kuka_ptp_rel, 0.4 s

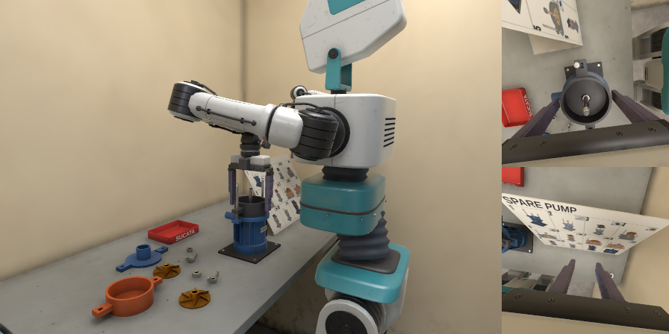R joints 145 78 -125 116 -73 103 -144, 352 -385 290, 0 0 -100, 0 -100 0, 50. L joints 104 12 -103 108 -80 77 2, 353 -5 162, 0 0 -100, -100 2 0, 128. Torso joints 394. Base. Camera -190 880 457, 51 -84 -16, -85 -52 1

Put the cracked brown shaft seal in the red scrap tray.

L: PTP_REL {A1 -0.22, A2 -0.24, A3 -0.28, A4 -0.14, A5 -0.33, A6 -0.13, A7 0.13}
L: GRIP(88.6)
